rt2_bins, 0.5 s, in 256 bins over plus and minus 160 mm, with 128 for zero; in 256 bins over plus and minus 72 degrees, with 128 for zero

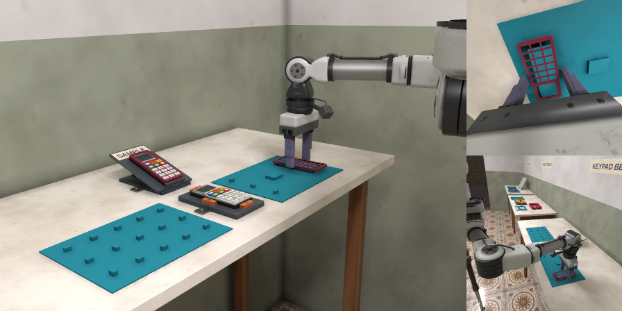R 696 -262 25, 0 0 -100, -3 100 0, 68. Base. Camera 75 740 386, 61 -74 -29, -77 -64 -1

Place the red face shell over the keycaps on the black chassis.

0 128 128 131 128 128 128 128 128 128 128
